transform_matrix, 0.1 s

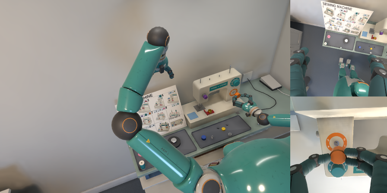R 590 -344 140, 100 1 -2, -1 100 -1, 27, tips 0 -25 130, 12 19 130, -12 21 131. L 423 230 602, 27 6 -96, 14 -99 -2, 126, tips 0 75 145, 12 -74 147, -12 -74 147. Base. Camera -249 399 1136, 75 -12 -65, -30 -94 -17
right matrix: -0.016 -0.009 1.000 0.590 -0.012 1.000 0.009 -0.344 -1.000 -0.012 -0.016 0.140; gripper: 0.027; thumb: 0.000 -0.025 0.130; index: 0.012 0.019 0.130; middle: -0.012 0.021 0.131
left matrix: 0.951 0.142 0.274 0.423 0.130 -0.990 0.063 0.230 0.280 -0.025 -0.960 0.602; gripper: 0.126; thumb: 0.000 0.075 0.145; index: 0.012 -0.074 0.147; middle: -0.012 -0.074 0.147
base: 0.000 0.000 0.000

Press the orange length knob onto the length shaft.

right matrix: -0.005 -0.003 1.000 0.590 -0.006 1.000 0.003 -0.346 -1.000 -0.006 -0.005 0.139; gripper: 0.013; thumb: 0.000 -0.016 0.126; index: 0.012 0.012 0.127; middle: -0.012 0.014 0.128
left matrix: 0.951 0.142 0.273 0.423 0.130 -0.990 0.063 0.230 0.279 -0.025 -0.960 0.601
